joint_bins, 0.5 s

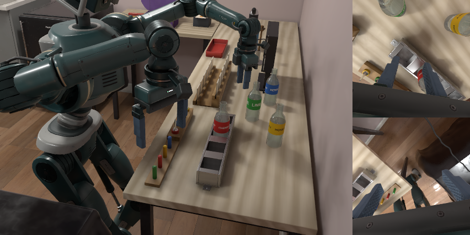R joints 148 64 -126 96 -66 106 -123, 402 -388 345, 0 0 -100, -50 -86 0, 110. L joints 115 39 -116 83 -69 83 -111, 527 238 209, 0 0 -100, 50 -86 0, 44. Torso joints 388. Base. Camera 604 -1051 773, -22 84 -49, 97 26 2

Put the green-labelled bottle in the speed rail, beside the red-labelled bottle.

128 128 128 128 128 128 128 255 114 136 126 70 125 134 47 102 127 128 128 128
